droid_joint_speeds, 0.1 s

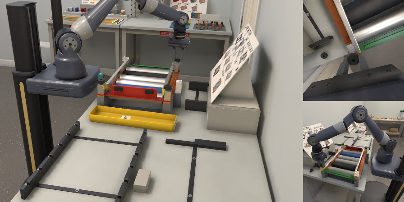R joints -30 54 57 0 69 126, 566 289 140, 0 0 -100, -99 12 0, 31. Torso joints 570. Base. Camera 703 -1429 666, -15 90 -42, 98 17 3

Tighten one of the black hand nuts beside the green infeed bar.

[0.00, -0.01, 0.02, 0.00, -0.01, 0.04, 1.00, 0.000, 0.000, 0.000, 0.00]
